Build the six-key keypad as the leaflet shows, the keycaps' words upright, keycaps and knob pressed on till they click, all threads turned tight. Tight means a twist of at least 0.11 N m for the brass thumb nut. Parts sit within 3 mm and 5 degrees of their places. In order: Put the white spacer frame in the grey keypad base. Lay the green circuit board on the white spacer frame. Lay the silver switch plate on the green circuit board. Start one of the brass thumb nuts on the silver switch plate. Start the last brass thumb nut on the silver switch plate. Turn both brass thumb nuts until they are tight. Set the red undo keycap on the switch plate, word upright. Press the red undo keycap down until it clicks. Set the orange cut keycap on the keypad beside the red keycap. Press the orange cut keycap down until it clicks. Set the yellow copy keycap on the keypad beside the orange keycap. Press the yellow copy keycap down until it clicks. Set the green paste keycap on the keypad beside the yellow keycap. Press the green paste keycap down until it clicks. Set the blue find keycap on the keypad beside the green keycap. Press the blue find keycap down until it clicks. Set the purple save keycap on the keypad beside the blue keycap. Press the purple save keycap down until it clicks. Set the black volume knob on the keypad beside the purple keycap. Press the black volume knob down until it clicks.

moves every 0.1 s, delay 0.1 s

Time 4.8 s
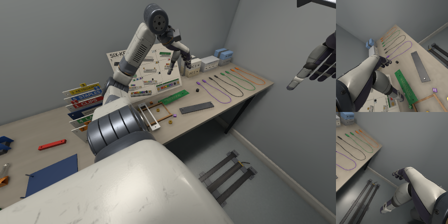C548 R596542319500600500586500551096t515488623i521606624m504606625r487607622l472604602e596517229 L514564378500600500414500449096t515512623i521394624m504394625r487393622l472396602e440576352 E559548

hold
R500498500 L500498500
R500493500e500493500 L500493500e500493500
R500485500e500485500 L500485500e500486500
R500478500e500478500 L500478500e500478500
R500473500e499475500 L500473500e500473501
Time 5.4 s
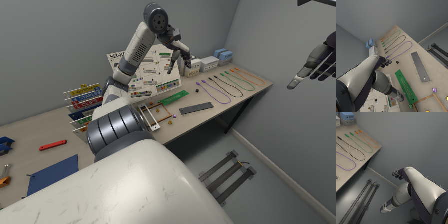C548 R596542319500600500586500551096t515488623i521606624m504606625r487607622l472604602e596515229 L514564378500600500414500449096t515512623i521394624m504394625r487393622l472396602e440575353 E559548

R500471500e499474500 L500471500e499471501
R500472500e499474500 L500472500e500473501
R500476500e500476500 L500476500e500476500
R500478500e500477500 L500478500e500478500
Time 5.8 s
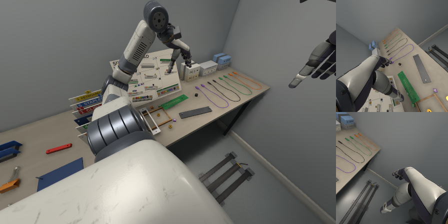C548 R597540319500600500586500551096t515488623i521606624m504606625r487607622l472604602e596515229 L514562378500600500414500449096t515512623i521394624m504394625r487393622l472396602e440573353 E559548

R500479500e500478500 L500479500e500479500
R500479500e500478500 L500479500e500479500
R500478500e500478500 L500478500e500478500
R500478500e500478500 L500478500e500478500
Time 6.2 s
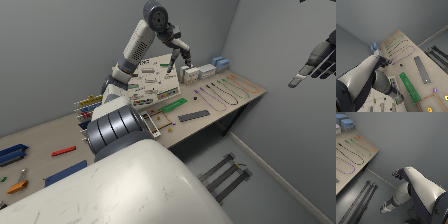C548 R596540319500600500586500551096t515488623i521606624m504606625r487607622l472604602e596514229 L514562378500600500414500449096t515512623i521394624m504394625r487393622l472396602e440573353 E559548

R500478500e500479500 L500479500e500479500
R500479500e500479500 L500480500e500480500
R500483500e501481500 L500483500e500483499
R500489500e503485499 L500489500e500489498
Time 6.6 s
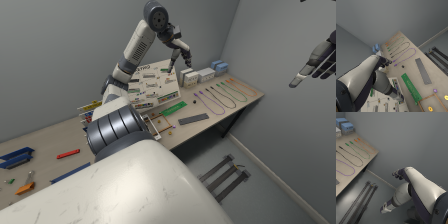C548 R596540319500600500586500551096t515488623i521606624m504606625r487607622l472604602e596515229 L514562378500600500414500449096t515512623i521394624m504394625r487393622l472396602e440574353 E559548

hold
L500499500
hold
hold
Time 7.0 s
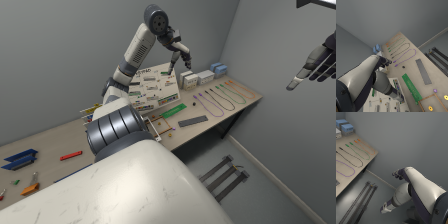C548 R597542319500600500586500551096t515488623i521606624m504606625r487607622l472604602e596517229 L514565378500600500414500449096t515512623i521394624m504394625r487393622l472396602e440577352 E559548

hold
hold
B501500503
B504500509
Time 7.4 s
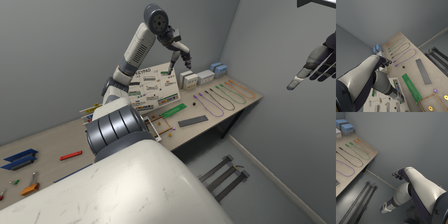C548 R597542319500600500586500551096t515488623i521606624m504606625r487607622l472604602e596517229 L514564378500600500414500449096t515512623i521394624m504394625r487393622l472396602e440576353 E559548

B507500516
B509500523
B512500530
B516499536
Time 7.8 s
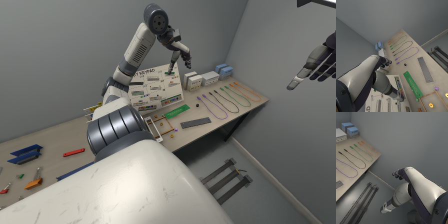C548 R597542319500600500586500551096t515488623i521606624m504606625r487607622l472604602e596517229 L514564378500600500414500449096t515512623i521394624m504394625r487393622l472396602e440576353 E559548

B519498542
B522498548
B525497554
B528495560
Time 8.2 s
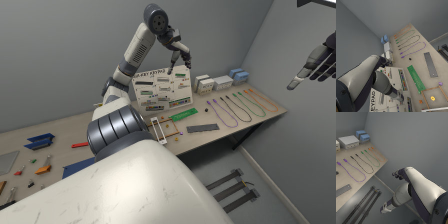C548 R597542319500600500586500551096t515488623i521606624m504606625r487607622l472604602e596517229 L514564378500600500414500449096t515512623i521394624m504394625r487393622l472396602e440576353 E559548

B530493564
B533491569
B535489572
B538486576
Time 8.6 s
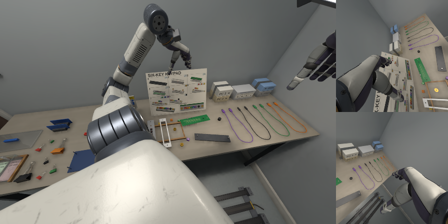C548 R597542319500600500586500551096t515488623i521606624m504606625r487607622l472604602e596517229 L514564378500600500414500449096t515512623i521394624m504394625r487393622l472396602e440576353 E559548

B539483578
B540479581
B539476584
B539474584
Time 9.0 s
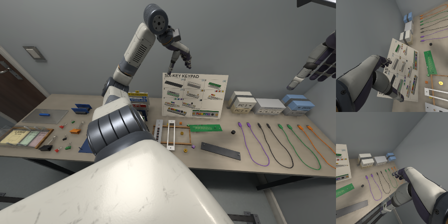C548 R596542319500600500586500551096t515488623i521606624m504606625r487607622l472604602e596516229 L514564378500600500414500449096t515512623i521394624m504394625r487393622l472396602e440576352 E559548

B537471584
B535468585
B533467585
B530466583
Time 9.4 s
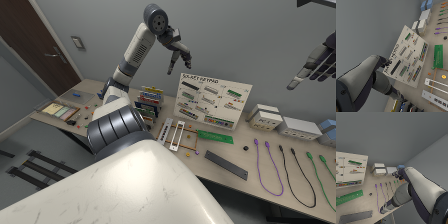C548 R596542319500600500586500551096t515488623i521606624m504606625r487607622l472604602e596516229 L514564378500600500414500449096t515512623i521394624m504394625r487393622l472396602e440576352 E559548

B527465581
B524465579
B520465577
B517466574
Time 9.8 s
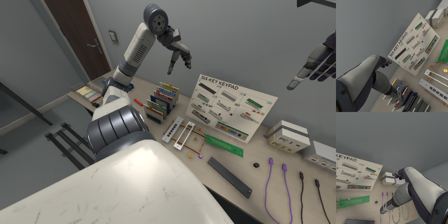C548 R596542319500600500586500551096t515488623i521606624m504606625r487607622l472604602e596516229 L514564378500600500414500449096t515512623i521394624m504394625r487393622l472396602e440576352 E559548

B514468569
B511470564
B509472560
B506475555
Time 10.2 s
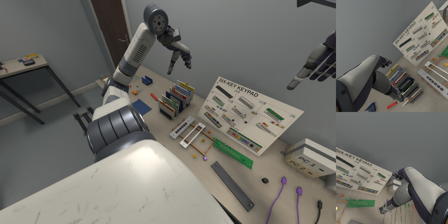C548 R596542319500600500586500551096t515488623i521606624m504606625r487607622l472604602e596516229 L514564378500600500414500449096t515512623i521394624m504394625r487393622l472396602e440576352 E559548

B504478550
B504482544
B503484538
B501487531
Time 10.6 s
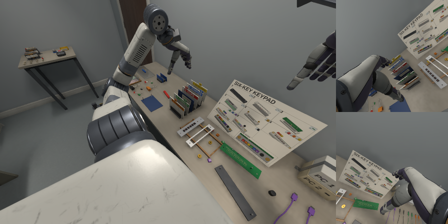C548 R596542319500600500586500551096t515488623i521606624m504606625r487607622l472604602e596516229 L514564378500600500414500449096t515512623i521394624m504394625r487393622l472396602e440576353 E559548

B500490524
B500493517
B500496511
hold
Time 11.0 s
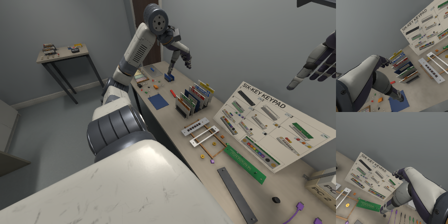C548 R596542319500600500586500551096t515488623i521606624m504606625r487607622l472604602e596516229 L514564378500600500414500449096t515512623i521394624m504394625r487393622l472396602e440576353 E559548

hold
hold
hold
hold
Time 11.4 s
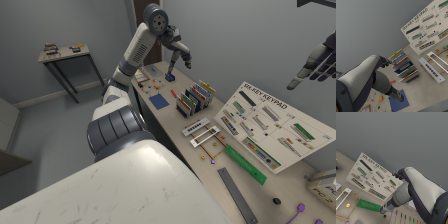C548 R596542319500600500586500551096t515488623i521606624m504606625r487607622l472604602e596516229 L514564378500600500414500449096t515512623i521394624m504394625r487393622l472396602e440576352 E559548

E497500
E481503
E453508
E419514
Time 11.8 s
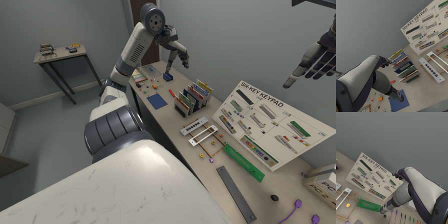C549 R590542326500600500582500557096t515488623i521606624m504606625r487607622l472604602e596516236 L504564379500600500418500443096t515512623i521394624m504394625r487393622l472396602e431576348 E555549

E389519
E368522
E360523
E366522
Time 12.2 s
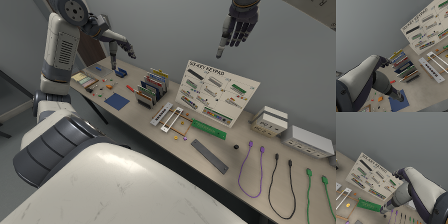C554 R530540359500600500543500590096t515488623i521606624m504606625r487607622l472604602e580514284 L429562363500600500457500410096t515512623i521394624m504394625r487393622l472396602e381574300 E525554

E385519
E417514
E452508
hold
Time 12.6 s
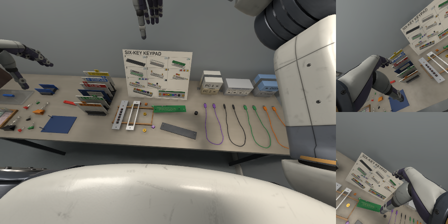C558 R475539362500600500503500600096t515488623i521606624m504606625r487607622l472604602e552513313 L381561324500600500497500400096t515512623i521394624m504394625r487393622l472396602e363573248 E502558

hold
hold
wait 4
L501501501500501500500
L503502502500502500500
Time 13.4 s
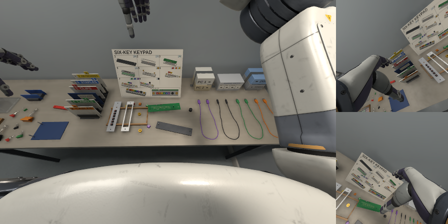C558 R472539361500600500500500600096t515488623i521606624m504606625r487607622l472604602e549513315 L379561321500600500499500400096t515512623i521394624m504394625r487393622l472396602e363573244 E500558

L506504504499504500500
L509505506499507500500e501501506
L511507509499509500500e501501507
L514509511499511500500e501502507
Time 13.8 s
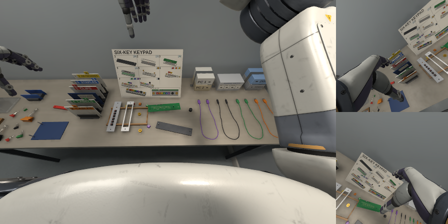C558 R472539361500600500500500600096t515488623i521606624m504606625r487607622l472604602e549513315 L381562323500600499493499400096t515512623i521394624m504394625r487393622l472396602e363573246 E500558

L517511512499513501500e501500508
L521512513499515500500e502501511
L524514513498517500500e502501512
L526515514498519500500e502500513
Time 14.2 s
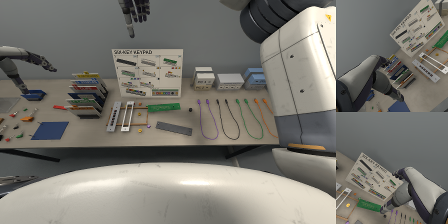C558 R472539361500600500500500600096t515488623i521606624m504606625r487607622l472604602e549513315 L389567328499600497474497403096t515512623i521394624m504394625r487393622l472396602e363573250 E500558

L528516515499520500500
L530517514499520499500
L531518513499521499500e502499513
L533518513500522499500e502496514
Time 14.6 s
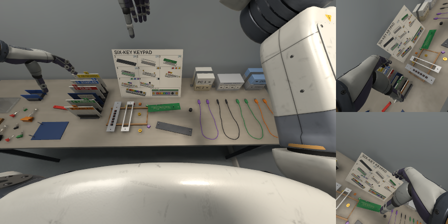C558 R472539361500600500500500600096t515488623i521606624m504606625r487607622l472604602e549513315 L400573333498600495449495414096t515512623i521394624m504394625r487393622l472396602e364572255 E500558

L533518512500522499500e502495514
L533519510500522499500e503495516
L533520509500521499500e502493515
L532520508501521498500e502493514
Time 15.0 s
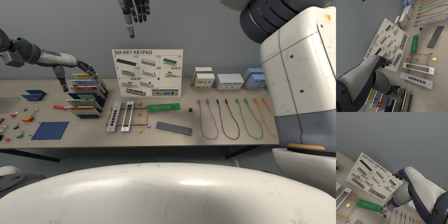C558 R472539361500600500500500600096t515488623i521606624m504606625r487607622l472604602e549513315 L413581338497600495426495433096t515512623i521394624m504394625r487393622l472396602e365570262 E500558

L531520506501520498500e502492513
L529521504500519498500e502491513
L527521503500518498500e502490513
L524521503501517498500e502490512
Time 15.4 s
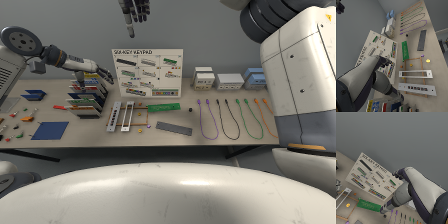C558 R472539361500600500500500600096t515488623i521606624m504606625r487607622l472604602e549513315 L425589340498600496410497456096t515512623i521394624m504394625r487393622l472396602e366566267 E500558

L521520502501516498500e502489511
L518520501501514499500e502489510
L515519500501513499500e502489510
L513519499501511499500e501488508
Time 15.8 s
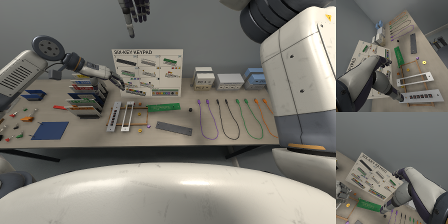C558 R472539361500600500500500600096t515488623i521606624m504606625r487607622l472604602e549513315 L433597341499600498403499476096t515512623i521394624m504394625r487393622l472396602e367563272 E500558

L510518499501510499500e501489507
L507517499501509499500e501489506
L505515499500508499500e501489506
L503514499500506500500e501491505
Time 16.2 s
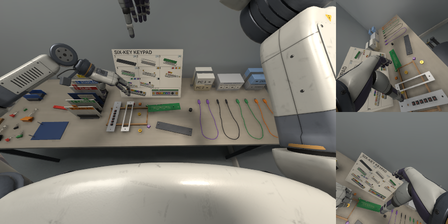C558 R472539361500600500500500600096t515488623i521606624m504606625r487607622l472604602e549513315 L437604340500600499401500490096t515512623i521394624m504394625r487393622l472396602e368558275 E500558

L502513500501505500500e501493504
L500511500501504500500e500493502
L500509499501503500500e500492502
L499507499500503500500e501494503
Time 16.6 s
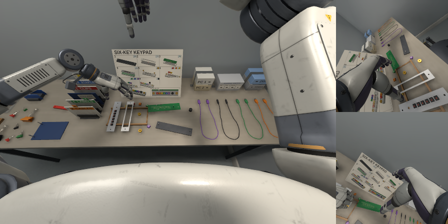C558 R472539361500600500500500600096t515488623i521606624m504606625r487607622l472604602e549513315 L438609340500600500400500496096t515512623i521394624m504394625r487393622l472396602e368555276 E500558

L499505500500502500500e500496501
L499504500e501498502
hold
hold
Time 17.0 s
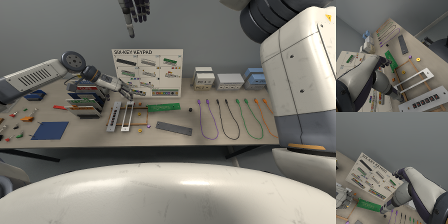C558 R472539361500600500500500600096t515488623i521606624m504606625r487607622l472604602e549513315 L437611340500600500400500499096t515512623i521394624m504394625r487393622l472396602e368554276 E500558

hold
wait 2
Li501500500r500507501l500501500
Li502500500m501500500r500533498l502518507
Lm502500500r502561474l505549500
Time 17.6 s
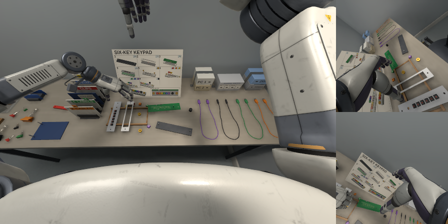C558 R472539361500600500500500600096t515488623i521606624m504606625r487607622l472604602e549513315 L437611340500600500400500499096t515512623i522395624m504394625r487406623l472401605e368554276 E500558

Li502500500r502554453l507562474
Lr504529453l505542454
Lr502506473l503513462
Lr500501491l501500483
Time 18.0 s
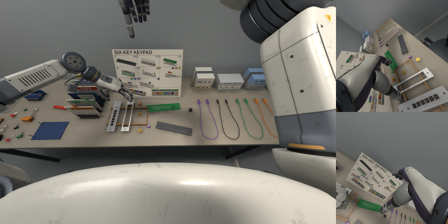C558 R472539361500600500500500600096t515488623i521606624m504606625r487607622l472604602e549513315 L437611340500600500400500499096t515512623i524395624m506394625r490460572l478461566e368554276 E500558

Lr500500495l501500494
L500502500t500490501i500514501m500511500l500500496
L500506500501501500500t500488501i500515501m500512500
L500515500t500486501i500512500m500512500
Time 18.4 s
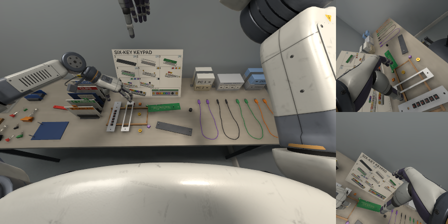C558 R472539361500600500500500600096t515488623i521606624m504606625r487607622l472604602e549513315 L437612340500600500400500499084t515504624i524407626m506403625r490460567l479461560e368554276 E500558

L501526500t500488500m500512500
L501536500t500494500i500505500m500505500
L500543500t500495500i500505500m500505500
L499545501t500495500i500503500r500499499
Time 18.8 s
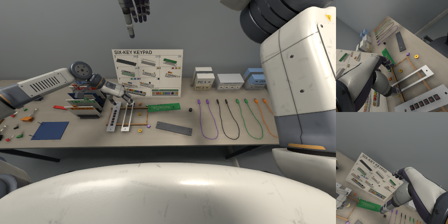C558 R472539361500600500500500600096t515488623i521606624m504606625r487607622l472604602e549513315 L438625340500600500400500500066t515493624i524414625m506412625r490460567l478461560e369559277 E500558

L500542501t501481499i499508500m500509499r500500498l500500498e506513506
L500535500t500496500i500503500m500503500r500500499l501500500
L500524500t500504500i500499500m501499500r500500501
L500514499r500500501l500500501
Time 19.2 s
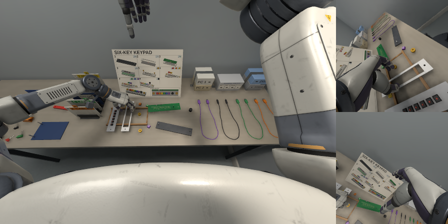C558 R472539361500600500500500600096t515488623i521606624m504606625r487607622l472604602e549513315 L437639340500600500400500500054t515486624i524418625m506417625r490460566l479461559e372564279 E500558

hold
L500501500t500502500
hold
hold
L500500500
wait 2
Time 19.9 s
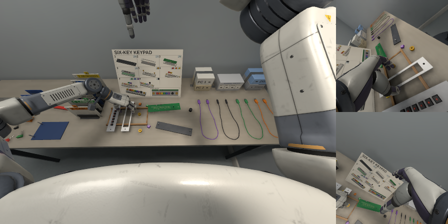C558 R472539361500600500500500600096t515488623i521606624m504606625r487607622l472604602e549513315 L438640340500600501400500500061t515491624i524415625m507415625r490460566l478461560e372564279 E500558

L499504498
L498508497
L498515497499499500500
L498519497
L499518498
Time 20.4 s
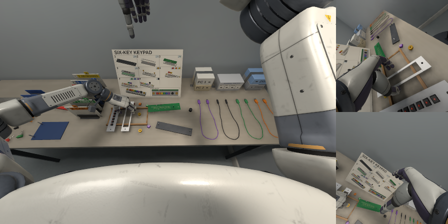C558 R472539361500600500500500600096t515488623i521606624m504606625r487607622l472604602e549513315 L437644339500600500400500499061t515491624i524415625m507415625r490460566l478461560e372567279 E500558

L499513499
L500507500
hold
hold
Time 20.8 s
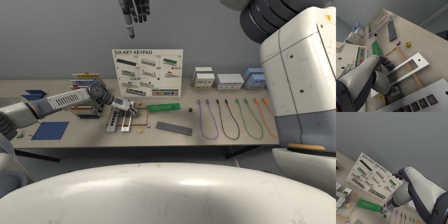C558 R472539361500600500500500600096t515488623i521606624m504606625r487607622l472604602e549513315 L437649339500600500400500499061t515491624i524415625m507415625r490460566l478461560e373568279 E500558

hold
Lt500488500i500512500m500512500
hold
Lt500489500i500512500m500512500
Lt500499500i500501500m499500500
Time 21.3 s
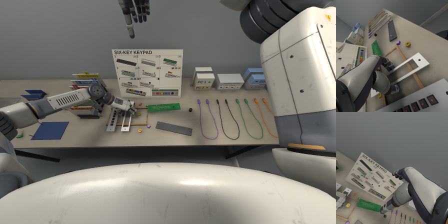C558 R472539361500600500500500600096t515488623i521606624m504606625r487607622l472604602e549513315 L437649339500600500400500499043t515483625i524425626m507425625r490460566l478461560e373568279 E500558

Lt501491498i499503499m499502499r500500498l501500498
Lt501483497i499506499m499505498r500500497
Lt501481496i499509498m500508497r500500497l501500497
Lt501480496i499512498m500511497r500500497
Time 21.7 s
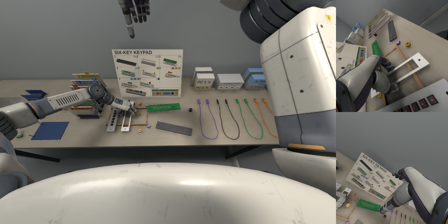C558 R472539361500600500500500600096t515488623i521606624m504606625r487607622l472604602e549513315 L437649339500600500400500499042t515481624i524425626m506425625r490460564l479461558e373568279 E500558

L500498500r500500497l500500498
L500496500r500500497l500500498
L504490499500499500500r500500497l500500498
L510484498500495500500
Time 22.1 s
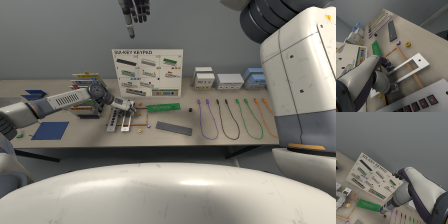C558 R472539361500600500500500600096t515488623i521606624m504606625r487607622l472604602e549513315 L437648339500600500400500499041t515481624i523426625m506426625r490460560l479461555e372567279 E500558

L521479496500489500500r500499497l500499498e496488499
L534480493500482500500e497487501
L543484492500478500500
L546490491500477500500r499499499l500499498
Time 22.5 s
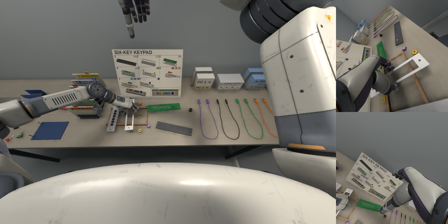C558 R472539361500600500500500600096t515488623i521606624m504606625r487607622l472604602e549513315 L446640337500600500402500481041t515481624i523426625m506426625r491460558l479460553e372563279 E500558

L547494491500476500500
L548498490500476500500e512519511
L549499490500475499500r500498499e518535510
L551500490500473500500e525544512
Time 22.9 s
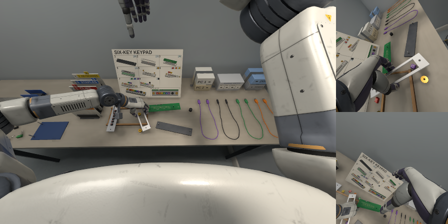C558 R472539361500600500500500600096t515488623i521606624m504606625r487607622l472604602e549513315 L465639333499600499412499452041t515481624i523426625m506426625r490459557l478459551e376569284 E500558

L555500491501470500500e535544520
L559500490501469500500
L560500490501468500500
L558499490501469500500
